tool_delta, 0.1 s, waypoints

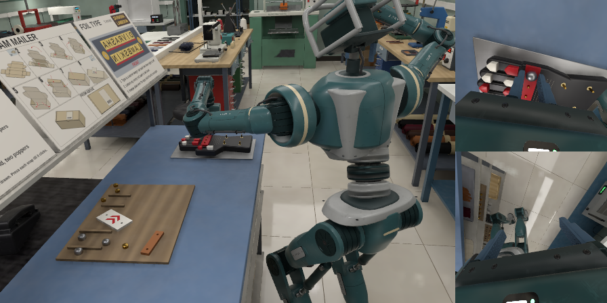R 509 324 1477, 0 100 0, 90 0 44, 110. L -110 590 1453, -1 100 -1, 99 0 -13, 27. Base. Camera 646, -2 43 90, 100 5 0

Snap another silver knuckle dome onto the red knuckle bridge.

R500499499 L493499484500501500500 B500500500
